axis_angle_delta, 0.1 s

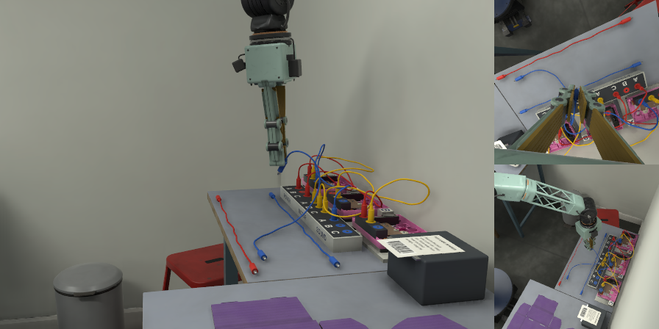R 831 430 160, 7 -3 -100, 51 86 1, 10. Base. Camera 550 -659 385, 19 96 -21, 98 -19 0

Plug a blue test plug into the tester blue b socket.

position: 2.7 -5.7 0.1; rotation: -0.36 -0.61 0.71 12.7; gripper: 0.0
base: 0.0 0.0 0.0
